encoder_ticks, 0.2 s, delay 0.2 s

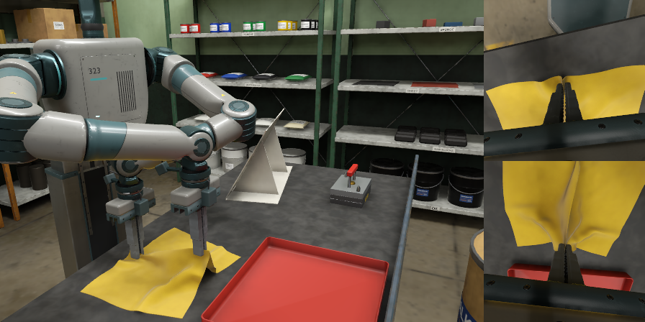R joints 83 29 -100 101 -99 78 -117, 589 -114 87, 0 0 -100, -18 98 0, 2. L joints 72 -5 -105 104 69 -82 122, 381 -149 17, 0 0 -100, -18 98 -1, 5. Torso joints 758. Base. Camera 1184 -670 563, -61 73 -31, 77 63 -2
2993,2378,914,3195,921,2939,718,2,2868,1994,858,3226,2831,1115,3439,5,758,0,0,2048

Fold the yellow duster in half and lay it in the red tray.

3002,2378,920,3197,931,2947,723,1,2901,1994,895,3261,2869,1083,3456,0,759,0,0,2048
